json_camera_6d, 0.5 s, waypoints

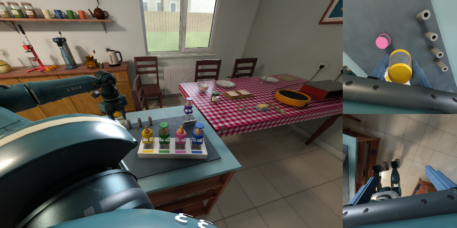R 453 66 5, 0 81 59, 69 42 -58, 110. L -260 33 580, 0 81 59, 49 -52 70, 49. Base. Head 46 36. Camera 533, 0 -81 -59
{"right": {"position": [0.453, 0.066, 0.005], "rotation": [0.721, -0.408, 0.560, 0.693, 0.425, -0.583], "gripper": 0.110}, "left": {"position": [-0.260, 0.033, 0.580], "rotation": [-0.874, -0.288, 0.391, 0.485, -0.518, 0.704], "gripper": 0.049}, "base": [0.000, 0.000, 0.000], "head": [0.805, 0.629]}

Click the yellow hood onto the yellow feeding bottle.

{"right": {"position": [0.453, 0.066, 0.005], "rotation": [0.721, -0.408, 0.560, 0.693, 0.425, -0.582], "gripper": 0.110}, "left": {"position": [-0.123, 0.028, 0.514], "rotation": [-0.899, -0.260, 0.351, 0.437, -0.533, 0.724], "gripper": 0.046}, "base": [0.000, 0.000, 0.000], "head": [0.805, 0.629]}
